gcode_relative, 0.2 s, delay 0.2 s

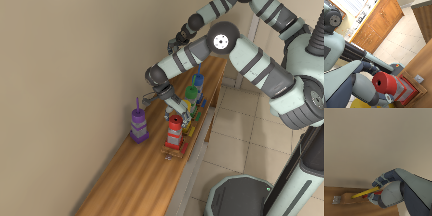R 607 -221 163, 1 0 -100, 77 -64 1, 17, tips 13 25 104, 20 54 106, 5 54 106, -8 33 56. L 441 193 151, 2 0 -100, 100 1 2, 51, tips 12 -4 104, 21 -67 105, 5 -68 105, -8 -36 47. Base. Camera 245 875 875, 26 -69 -68, -93 -37 2

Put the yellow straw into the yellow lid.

T1 G91 G1 X0.1 Y1.1 Z0.3 A0.0 B0.0 C0.0 S16.5
T2 G91 G1 X1.1 Y-0.6 Z-1.0 A-0.2 B0.0 C24.8 S65.2
T2 M100 (thumb) 0.0 -1.1 0.1
T2 M100 (index) 0.0 -2.6 0.0
T2 M100 (middle) 0.0 -1.5 0.0
T2 M100 (ring) 0.0 0.0 2.0
